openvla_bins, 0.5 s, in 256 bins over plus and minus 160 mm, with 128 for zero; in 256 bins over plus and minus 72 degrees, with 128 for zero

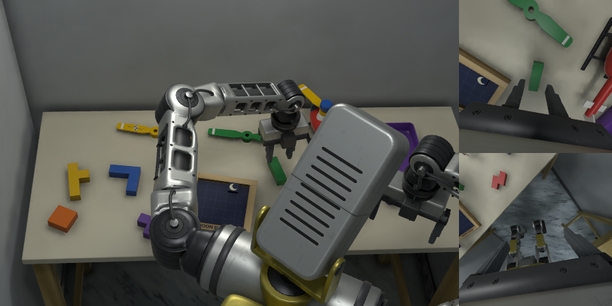R 339 139 1396, -5 63 77, 90 36 -25, 110. L 124 5 1784, -5 64 77, 96 -18 21, 41. Base. Camera 1448, 5 -64 -77

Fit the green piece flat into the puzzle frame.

128 128 128 128 128 128 255 127 135 137 128 126 126 96 128 128 128
